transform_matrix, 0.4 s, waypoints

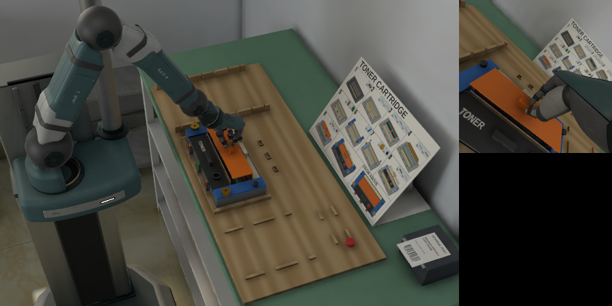R 10 493 114, -3 -1 -100, -3 100 -1, 0, tips 16 35 125, 17 56 125, 7 45 63. Base. Camera 1244 47 1386, -66 24 -71, 34 94 0
matrix: -0.999 -0.027 -0.028 0.010 -0.027 1.000 -0.013 0.493 0.029 -0.013 -1.000 0.114; gripper: 0.000; thumb: 0.016 0.035 0.125; index: 0.017 0.056 0.125; middle: 0.007 0.045 0.063
base: 0.000 0.000 0.000

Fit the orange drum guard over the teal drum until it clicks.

matrix: -0.999 -0.026 -0.030 0.011 -0.025 1.000 -0.012 0.493 0.030 -0.012 -0.999 0.109; thumb: 0.019 0.057 0.116; index: 0.020 0.032 0.115
